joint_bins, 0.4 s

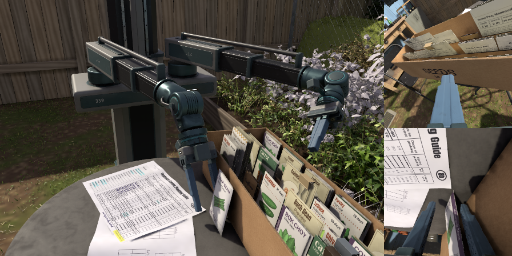R joints -11 128 128 -7 -55 10, 834 -42 37, 58 2 -81, -4 100 -1, 44. L joints 20 126 166 64 -75 67, 831 241 130, 55 -72 -42, -82 -36 -45, 0. Torso joints 462. Camera 1365 -288 501, -85 33 -42, 36 93 0

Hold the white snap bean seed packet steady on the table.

128 128 128 128 128 128 13 128 128 128 128 128 128 0 128
